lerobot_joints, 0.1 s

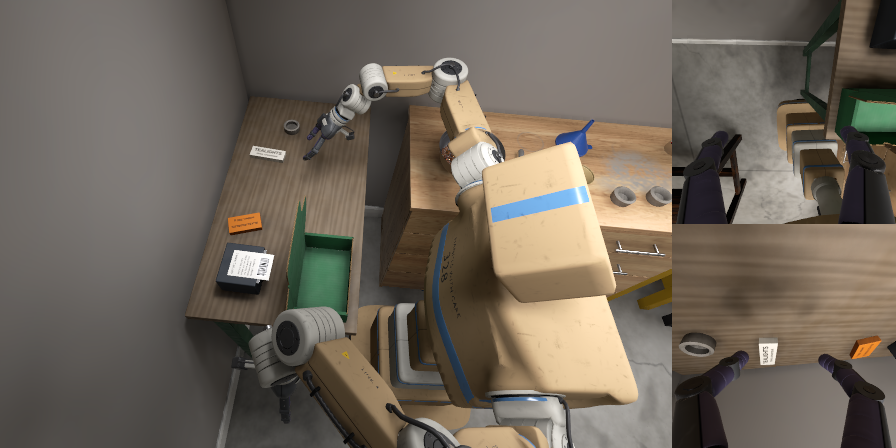R joints 123 88 -125 98 -49 -1 15, 449 -543 950, 60 8 -80, 5 99 13, 81, tips 0 -49 146, 0 49 147. L joints 134 9 -121 80 -75 45 -115, 431 168 1085, 0 0 -100, 0 -100 0, 126, tips 0 75 146, 0 -74 147. Torso joints 489. Base. Camera 362 251 1856, -1 -49 -87, -100 -3 3
{"right_j1.pos": 123.1, "right_j2.pos": 87.9, "right_j3.pos": -124.9, "right_j4.pos": 97.9, "right_j5.pos": -49.4, "right_j6.pos": -1.0, "right_j7.pos": 15.0, "right_grip.pos": 64, "right_thumb_x.pos": 0.0, "right_thumb_y.pos": -49.3, "right_thumb_z.pos": 145.7, "right_index_x.pos": 0.0, "right_index_y.pos": 48.5, "right_index_z.pos": 146.6, "left_j1.pos": 133.5, "left_j2.pos": 8.7, "left_j3.pos": -121.5, "left_j4.pos": 80.0, "left_j5.pos": -75.1, "left_j6.pos": 44.8, "left_j7.pos": -114.6, "left_grip.pos": 100, "left_thumb_x.pos": 0.0, "left_thumb_y.pos": 74.6, "left_thumb_z.pos": 146.0, "left_index_x.pos": 0.0, "left_index_y.pos": -74.0, "left_index_z.pos": 146.6, "t1.pos": 489.3, "forward.pos": 0.0, "left.pos": 0.0, "turn_left.pos": 0.0}

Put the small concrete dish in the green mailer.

{"right_j1.pos": 118.3, "right_j2.pos": 86.9, "right_j3.pos": -126.2, "right_j4.pos": 89.4, "right_j5.pos": -41.0, "right_j6.pos": -0.2, "right_j7.pos": 11.2, "right_grip.pos": 65, "right_thumb_x.pos": 0.0, "right_thumb_y.pos": -49.4, "right_thumb_z.pos": 145.6, "right_index_x.pos": 0.0, "right_index_y.pos": 48.6, "right_index_z.pos": 146.6, "left_j1.pos": 133.5, "left_j2.pos": 8.7, "left_j3.pos": -121.5, "left_j4.pos": 79.9, "left_j5.pos": -75.1, "left_j6.pos": 44.8, "left_j7.pos": -114.6, "left_grip.pos": 100, "left_thumb_x.pos": 0.0, "left_thumb_y.pos": 74.6, "left_thumb_z.pos": 146.0, "left_index_x.pos": 0.0, "left_index_y.pos": -74.0, "left_index_z.pos": 146.6, "t1.pos": 489.3, "forward.pos": 0.0, "left.pos": 0.0, "turn_left.pos": 0.0}
